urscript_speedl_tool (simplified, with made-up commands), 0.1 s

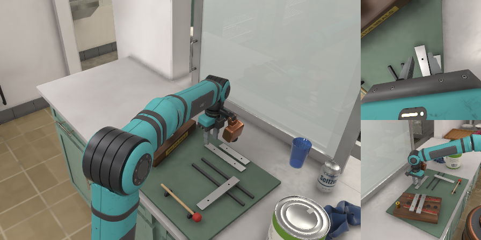R 127 802 977, 0 100 1, 75 0 66, 36. Camera 865, 1 59 81, 100 -1 0

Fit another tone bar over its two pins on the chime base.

speedl(in_tool([0.000, 0.000, 0.000, 0.00, 0.00, 0.00]), a=5)
rq_move(172)
